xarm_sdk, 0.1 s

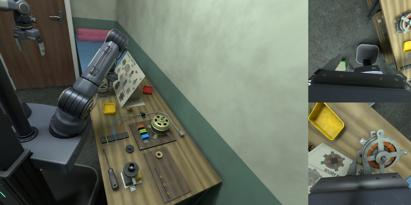R 533 -196 95, 0 -1 -100, 37 93 0, 17. L 381 203 340, 0 0 -100, 0 -100 0, 110. Base. Camera -442 -504 780, 79 -4 -61, 9 -98 18
right.set_servo_cartesian([533.4, -196.0, 94.8, -179.7, 0.1, 158.4])
right.set_gripper_position(131)
left.set_servo_cartesian([380.8, 202.6, 340.2, -180.0, 0.1, 0.0])
left.set_gripper_position(850)
base.move(0.0, 0.0, 0.0)

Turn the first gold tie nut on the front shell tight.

right.set_servo_cartesian([533.6, -196.2, 94.9, -179.6, 0.1, 158.3])
right.set_gripper_position(0)
left.set_servo_cartesian([381.0, 202.6, 340.2, -180.0, 0.2, 0.0])
